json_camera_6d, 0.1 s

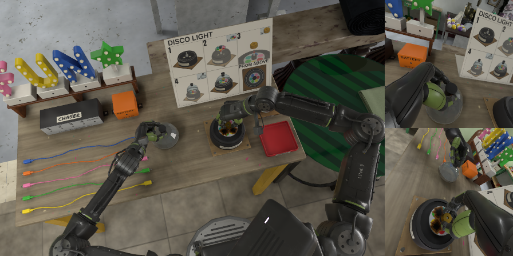R 138 -12 1082, 4 39 92, -99 -9 9, 16, tips 16 31 124, 24 62 125, 6 62 125, -10 42 56, -22 42 51. L -115 6 1088, 72 -10 69, 48 79 -38, 10, tips 15 -29 124, 16 -63 126, 6 -45 63, -10 -43 56, -22 -42 51. Base. Camera 1084, -4 -41 -91
{"right": {"position": [0.138, -0.012, 1.082], "rotation": [-0.120, 0.915, -0.384, -0.992, -0.094, 0.086], "gripper": 0.016, "thumb": [0.016, 0.031, 0.124], "index": [0.024, 0.062, 0.125], "middle": [0.006, 0.062, 0.125], "ring": [-0.010, 0.042, 0.056], "little": [-0.022, 0.042, 0.051]}, "left": {"position": [-0.115, 0.006, 1.088], "rotation": [0.505, -0.600, -0.620, 0.478, 0.793, -0.378], "gripper": 0.010, "thumb": [0.015, -0.029, 0.124], "index": [0.016, -0.063, 0.126], "middle": [0.006, -0.045, 0.063], "ring": [-0.010, -0.043, 0.056], "little": [-0.022, -0.042, 0.051]}, "base": [0.000, 0.000, 0.000]}

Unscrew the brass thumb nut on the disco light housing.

{"right": {"position": [0.139, -0.015, 1.082], "rotation": [0.272, 0.877, -0.395, -0.962, 0.265, -0.074], "gripper": 0.001, "thumb": [0.015, 0.050, 0.118], "index": [0.022, 0.053, 0.122], "middle": [0.006, 0.053, 0.121], "ring": [-0.011, 0.043, 0.055], "little": [-0.022, 0.042, 0.051]}, "left": {"position": [-0.115, 0.006, 1.088], "rotation": [0.504, -0.600, -0.621, 0.477, 0.793, -0.379], "gripper": 0.000, "thumb": [0.016, -0.041, 0.121], "index": [0.017, -0.053, 0.123], "middle": [0.006, -0.045, 0.063], "ring": [-0.010, -0.043, 0.056], "little": [-0.022, -0.042, 0.051]}, "base": [0.000, 0.000, 0.000]}
